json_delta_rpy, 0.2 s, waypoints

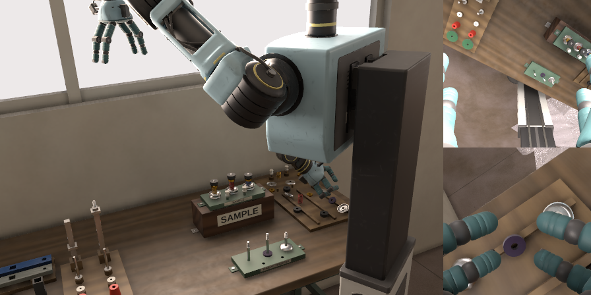R 164 -411 75, -60 -45 -66, -46 87 -18, 27, tips 19 -21 109, 19 22 109, -19 22 109, -19 -21 109. L 559 115 606, 0 0 -100, 0 -100 0, 112, tips 19 66 131, 19 -66 131, -19 -66 131, -19 66 131. Base. Camera -323 847 777, 57 -73 -37, -80 -59 -5

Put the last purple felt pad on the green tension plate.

{"right": {"position": {"x": 4.8, "y": -4.5, "z": 3.3}, "rotation": {"roll": -4.3, "pitch": 5.8, "yaw": 16.0}, "thumb": {"thumb_x": 0.0, "thumb_y": -0.1, "thumb_z": 0.1}, "index": {"index_x": 0.0, "index_y": 0.1, "index_z": -0.1}, "middle": {"middle_x": 0.0, "middle_y": -0.2, "middle_z": 0.3}, "ring": {"ring_x": 0.0, "ring_y": -0.8, "ring_z": -0.3}}, "left": {"position": {"x": -0.2, "y": -0.1, "z": 0.1}}, "base": {"forward": -0.2, "left": 0.2, "turn_left": 0.0}}
